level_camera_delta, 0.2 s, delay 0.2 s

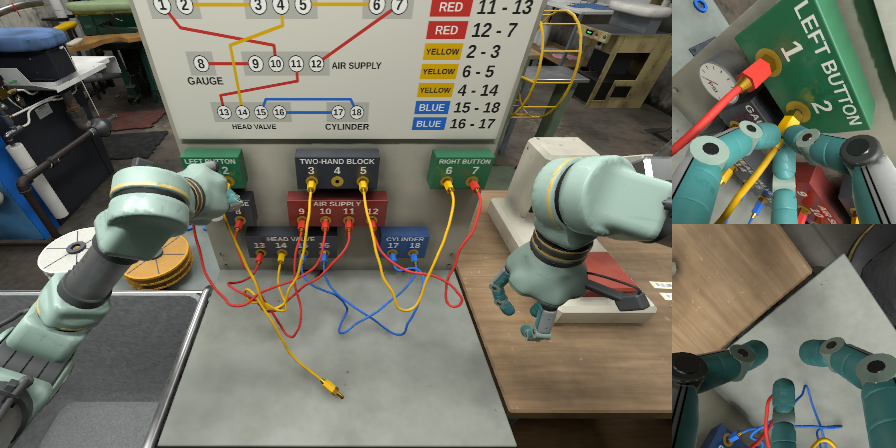R 291 435 295, 13 99 5, -93 14 -33, 28, tips 0 -22 147, 19 11 147, -19 11 147. L -212 348 506, 0 51 86, 0 -86 51, 5, tips 0 8 145, 9 -6 147, -10 -6 147. Base. Head 0 40. Camera 1535, 0 65 76, 100 0 0

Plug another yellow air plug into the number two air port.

R500501501500500500501t500500500i500500500m500501500 L500501512500500500495t500496498i491506495m509506495 B500500500
